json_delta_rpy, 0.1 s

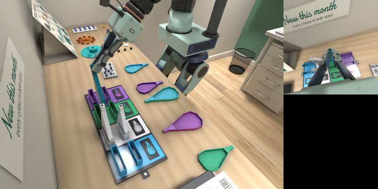R 570 269 245, 67 -1 -74, 0 -100 0, 11. Base. Camera 658 733 543, -35 -64 -68, -89 46 3

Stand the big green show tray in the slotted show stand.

{"arm": {"position": {"x": 0.5, "y": 2.6, "z": -5.6}, "rotation": {"roll": 0.3, "pitch": -0.4, "yaw": 0.0}, "grip": 0.00}}
